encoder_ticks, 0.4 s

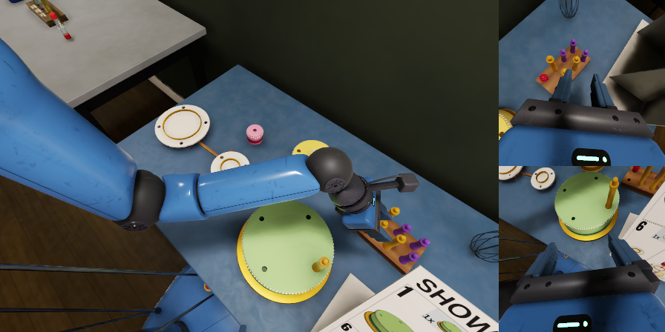R joints 2 -51 137 41 -63 113, 227 -90 190, 42 57 -71, 81 -59 0, 94. L joints -21 2 99 19 -61 153, 532 -32 168, 48 -50 -72, -71 -70 1, 37. Torso joints 804. Base. Camera 224 -34 669, 23 46 -86, 88 -48 -2
2069,1463,3610,2511,1327,3335,94,1804,2074,3175,2269,1349,3789,37,804,0,0,2048

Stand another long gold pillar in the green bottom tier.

2067,1462,3610,2511,1329,3335,94,1824,2146,3019,2283,1437,3755,37,804,0,0,2048
